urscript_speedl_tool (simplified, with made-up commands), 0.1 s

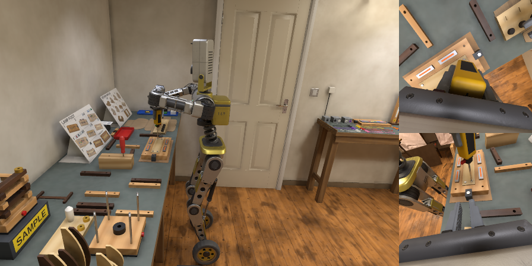R -278 584 1873, 14 55 -82, -98 0 -17, 17. L -278 534 1695, -11 99 10, 69 0 72, 42. Base. Camera 742, 2 35 94, 100 -5 0

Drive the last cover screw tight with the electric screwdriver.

right: speedl(in_tool([0.000, 0.000, 0.000, 0.00, 0.00, 0.00]), a=5)
right: rq_move(217)
left: speedl(in_tool([0.000, 0.000, 0.000, 0.00, 0.00, 0.00]), a=5)
left: rq_move(184)
set_base([0.000, 0.000, 0.00])
